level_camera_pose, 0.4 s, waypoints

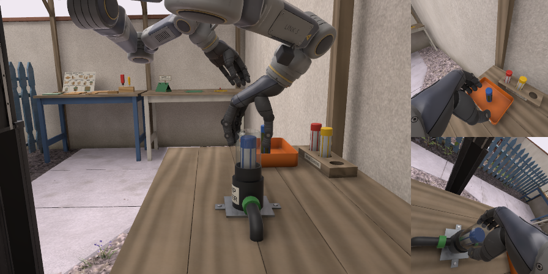R 87 153 656, -1 100 0, -91 -1 41, 58, tips 15 10 125, 21 83 126, 4 83 126, -13 83 122, -27 85 109. L 109 43 977, 44 87 -21, -43 0 -90, 56, tips 15 -12 124, 21 -82 125, 4 -82 125, -12 -83 122, -27 -85 109. Base. Camera 1156, 0 22 98, 100 2 0
R522538414499600500409499541058t500500500i500500500m500500500r500500500l500500500 L527511494544587479457500410056t500500500i500500500m500500500r500500500l500500500 B500500500

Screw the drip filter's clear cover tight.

R522538414499600500409499541033t501511499i499490499m500491500r500488500l500488500 Lr500501500l500500499
